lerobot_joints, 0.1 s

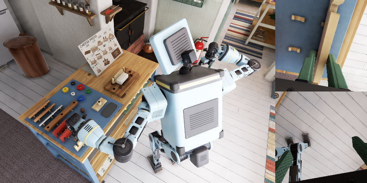R joints 140 90 -91 137 -77 102 -132, 326 -380 939, 1 -1 -100, 1 -100 1, 110. L joints 122 138 -89 105 91 -91 -85, 92 690 867, 0 0 -100, -79 -61 0, 21. Torso joints 336. Base. Camera -462 587 1892, 59 -27 -76, -37 -93 4
{"right_j1.pos": 140.0, "right_j2.pos": 89.9, "right_j3.pos": -90.6, "right_j4.pos": 137.4, "right_j5.pos": -77.5, "right_j6.pos": 101.7, "right_j7.pos": -131.8, "right_grip.pos": 100, "left_j1.pos": 121.6, "left_j2.pos": 137.7, "left_j3.pos": -88.8, "left_j4.pos": 104.6, "left_j5.pos": 90.7, "left_j6.pos": -90.8, "left_j7.pos": -85.3, "left_grip.pos": 20, "t1.pos": 336.5, "forward.pos": 0.0, "left.pos": 0.0, "turn_left.pos": 0.0}

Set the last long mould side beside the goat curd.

{"right_j1.pos": 140.0, "right_j2.pos": 89.9, "right_j3.pos": -90.6, "right_j4.pos": 137.4, "right_j5.pos": -77.5, "right_j6.pos": 101.7, "right_j7.pos": -131.8, "right_grip.pos": 100, "left_j1.pos": 121.5, "left_j2.pos": 137.7, "left_j3.pos": -88.8, "left_j4.pos": 104.6, "left_j5.pos": 90.7, "left_j6.pos": -90.8, "left_j7.pos": -85.3, "left_grip.pos": 0, "t1.pos": 336.5, "forward.pos": -0.1, "left.pos": 0.1, "turn_left.pos": 0.0}
